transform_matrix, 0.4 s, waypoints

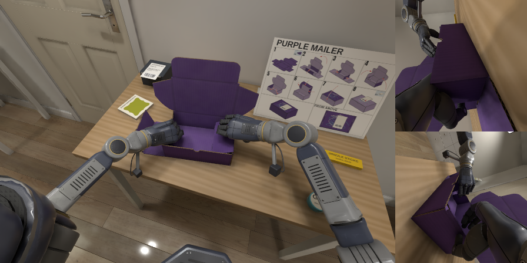R 522 -9 853, 50 28 -82, -11 96 25, 25, tips 18 25 106, 18 66 107, 5 66 124, -12 70 119, -24 64 103. L 531 197 820, 85 2 -52, -12 98 -17, 0, tips 16 -37 106, 19 -50 108, 7 -45 63, -10 -43 56, -22 -42 51. Base. Head 12 52. Camera 105 15 1386, 60 13 -79, 21 -98 0
right matrix: -0.857 -0.113 0.503 0.522 0.036 0.961 0.276 -0.009 -0.514 0.254 -0.819 0.853; gripper: 0.025; thumb: 0.018 0.025 0.106; index: 0.018 0.066 0.107; middle: 0.005 0.066 0.124; ring: -0.012 0.070 0.119; little: -0.024 0.064 0.103
left matrix: -0.506 -0.125 0.854 0.531 -0.213 0.977 0.016 0.197 -0.836 -0.174 -0.521 0.820; gripper: 0.000; thumb: 0.016 -0.037 0.106; index: 0.019 -0.050 0.108; middle: 0.007 -0.045 0.063; ring: -0.010 -0.043 0.056; little: -0.022 -0.042 0.051
base: 0.000 0.000 0.000
head: 0.210 0.906

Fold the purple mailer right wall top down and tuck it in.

right matrix: -0.774 -0.131 0.620 0.529 0.037 0.967 0.251 -0.006 -0.632 0.217 -0.744 0.835; gripper: 0.031; thumb: 0.018 0.026 0.106; index: 0.017 0.068 0.108; middle: 0.004 0.075 0.126; ring: -0.012 0.073 0.121; little: -0.024 0.069 0.106
left matrix: -0.485 -0.116 0.867 0.531 -0.213 0.977 0.012 0.195 -0.848 -0.179 -0.499 0.816; gripper: 0.001; thumb: 0.024 -0.056 0.096; index: 0.024 -0.031 0.088; ring: -0.010 -0.042 0.056; little: -0.021 -0.041 0.051
